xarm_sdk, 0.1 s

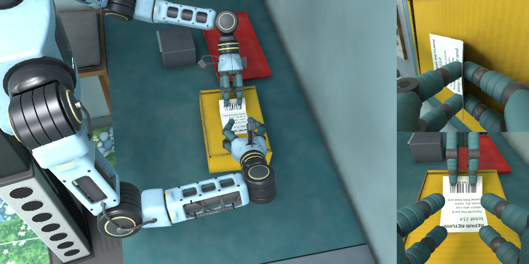R 482 -166 155, 20 91 -37, 98 -22 0, 32, tips 19 -24 131, 19 24 131, -19 24 131, -19 -24 131. L 511 -39 107, -17 -73 -67, 15 65 -74, 0, tips 18 5 131, 19 -6 130, -19 -5 131, -19 6 130. Base. Camera 186 -698 1022, 18 53 -83, 95 -33 -1
right.set_servo_cartesian([481.9, -165.6, 155.1, 179.9, -68.2, 77.4])
right.set_gripper_position(245)
right.move_thumb(18.9, -24.2, 131.1)
right.move_index(18.6, 24.3, 131.0)
right.move_middle(-18.6, 24.5, 131.1)
right.move_ring(-18.6, -24.2, 131.3)
left.set_servo_cartesian([510.8, -39.3, 106.8, -131.9, -0.1, 167.2])
left.set_gripper_position(0)
left.move_thumb(18.4, 4.5, 130.8)
left.move_index(18.6, -6.1, 130.5)
left.move_middle(-18.6, -5.0, 130.7)
left.move_ring(-18.6, 5.8, 130.0)
base.move(0.0, 0.0, 0.0)

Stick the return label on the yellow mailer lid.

right.set_servo_cartesian([485.7, -149.1, 148.7, 179.6, -69.7, 77.7])
right.move_thumb(18.9, -24.4, 131.2)
right.move_index(18.6, 24.1, 131.4)
right.move_middle(-18.6, 24.7, 131.0)
right.move_ring(-18.6, -24.3, 131.4)
left.set_servo_cartesian([510.6, -39.1, 106.7, -131.9, -0.2, 167.2])
left.move_thumb(18.4, -11.2, 122.3)
left.move_index(18.6, 17.8, 115.6)
left.move_middle(-18.6, 16.0, 118.6)
left.move_ring(-18.6, -15.1, 118.1)
base.move(0.1, 0.0, 0.0)
